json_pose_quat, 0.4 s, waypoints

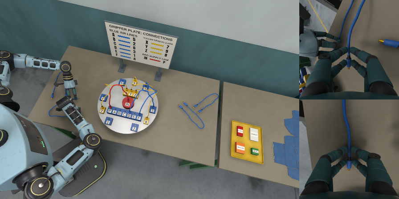R 277 147 795, -1 1 -100, 62 79 0, 4, tips 18 -9 132, 19 11 132, -19 15 131, -19 -15 131. L 319 257 842, -35 -57 -74, 5 78 -62, 2, tips 18 8 132, 19 -10 131, -19 -12 130, -19 11 130. Base. Camera 390 -414 1939, 30 29 -91, 80 -60 7
{"right": {"position": [0.277, 0.147, 0.795], "rotation": [0.005, -0.326, -0.945, -0.002], "gripper": 0.004, "thumb": [0.018, -0.009, 0.132], "index": [0.019, 0.011, 0.132], "middle": [-0.019, 0.015, 0.131], "ring": [-0.019, -0.015, 0.131]}, "left": {"position": [0.319, 0.257, 0.842], "rotation": [0.159, -0.083, -0.930, 0.320], "gripper": 0.002, "thumb": [0.018, 0.008, 0.132], "index": [0.019, -0.010, 0.131], "middle": [-0.019, -0.012, 0.130], "ring": [-0.019, 0.011, 0.130]}, "base": [0.000, 0.000, 0.000]}

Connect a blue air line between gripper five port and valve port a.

{"right": {"position": [0.278, 0.146, 0.788], "rotation": [0.001, -0.327, -0.945, -0.001], "gripper": 0.000, "thumb": [0.018, -0.002, 0.131], "index": [0.019, 0.010, 0.131]}, "left": {"position": [0.319, 0.258, 0.842], "rotation": [0.159, -0.083, -0.930, 0.321], "gripper": 0.000, "thumb": [0.018, -0.018, 0.117], "index": [0.019, 0.025, 0.108], "middle": [-0.019, 0.020, 0.111], "ring": [-0.019, -0.021, 0.110]}}
